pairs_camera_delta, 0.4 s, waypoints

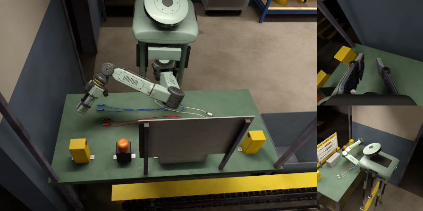R -400 12 1236, -60 79 11, -53 -50 69, 32. Base. Camera 1187, 5 -64 -77

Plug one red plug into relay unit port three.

position x=+40 y=+37 z=+74 rotation rx=+14.6 ry=+21.0 rz=-7.7 | base forward=+0 left=+0 turn_left=+0.0
